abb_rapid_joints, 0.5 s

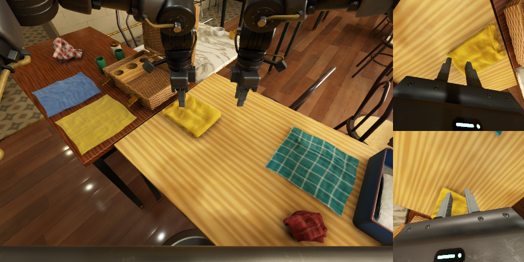R joints 117 15 -117 91 -70 26 73, 559 -144 178, 0 0 -100, -100 -2 0, 30. L joints 118 1 -119 83 -64 32 83, 557 48 178, 0 0 -100, 100 2 0, 33. Torso joints 650. Base. Head 0 52. Camera 126 0 559, 61 0 -79, 0 -100 0
T_ROB_R: MoveAbsJ [117.2,14.7,-116.8,91.0,-70.1,26.0,73.4], vmax, fine, tool0;
T_ROB_R: g_MoveTo 30.2;
T_ROB_L: MoveAbsJ [118.4,1.0,-119.4,83.4,-64.5,31.6,83.4], vmax, fine, tool0;
T_ROB_L: g_MoveTo 33.2;
Set_torso [650.0];
Set_base [0.0,0.0,0.0];
Set_head [0.1,52.1];

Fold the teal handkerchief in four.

T_ROB_R: MoveAbsJ [117.3,14.8,-116.8,91.1,-70.1,25.9,73.4], vmax, fine, tool0;
T_ROB_L: MoveAbsJ [118.4,0.8,-119.3,83.4,-64.5,31.5,83.6], vmax, fine, tool0;
Set_base [13.4,-2.1,-17.6];
